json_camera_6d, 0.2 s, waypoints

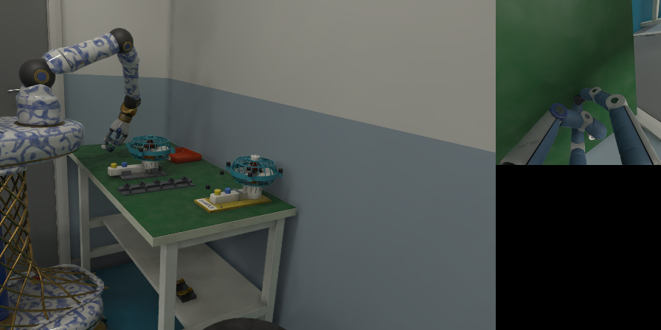R -640 -76 1826, -44 88 17, -85 -47 22, 22, tips 0 28 102, 13 5 146, -14 6 147. Base. Camera 509, 9 -96 -27
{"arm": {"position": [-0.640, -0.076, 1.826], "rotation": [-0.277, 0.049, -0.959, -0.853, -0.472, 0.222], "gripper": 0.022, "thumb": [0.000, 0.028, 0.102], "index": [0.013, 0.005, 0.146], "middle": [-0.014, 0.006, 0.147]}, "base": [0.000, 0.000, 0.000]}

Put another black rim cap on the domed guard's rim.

{"arm": {"position": [-0.642, -0.079, 1.826], "rotation": [-0.398, 0.011, -0.917, -0.902, -0.190, 0.389], "gripper": 0.007, "thumb": [0.000, 0.028, 0.102], "index": [0.006, 0.004, 0.144], "middle": [-0.008, 0.005, 0.144]}, "base": [0.000, -0.001, 0.000]}
